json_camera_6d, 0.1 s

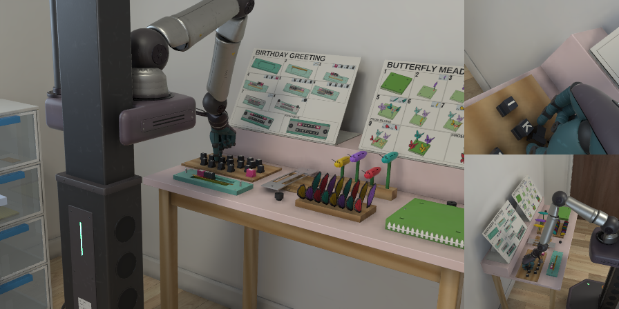R -46 6 2067, -2 96 28, 22 -27 94, 15, tips 15 25 124, 15 68 126, 7 44 74, -10 40 66, -22 39 60. Base. Camera 589, 2 -96 -27
{"arm": {"position": [-0.046, 0.006, 2.067], "rotation": [-0.975, -0.076, 0.208, 0.221, -0.266, 0.938], "gripper": 0.015, "thumb": [0.015, 0.025, 0.124], "index": [0.015, 0.068, 0.126], "middle": [0.007, 0.044, 0.074], "ring": [-0.010, 0.040, 0.066], "little": [-0.022, 0.039, 0.060]}, "base": [0.000, 0.000, 0.000]}

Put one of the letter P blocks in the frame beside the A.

{"arm": {"position": [-0.047, 0.008, 2.068], "rotation": [-0.975, -0.077, 0.208, 0.222, -0.267, 0.938], "gripper": 0.016, "thumb": [0.015, 0.025, 0.124], "index": [0.015, 0.068, 0.126], "middle": [0.006, 0.043, 0.074], "ring": [-0.010, 0.040, 0.065], "little": [-0.021, 0.039, 0.060]}, "base": [0.000, 0.000, 0.000]}
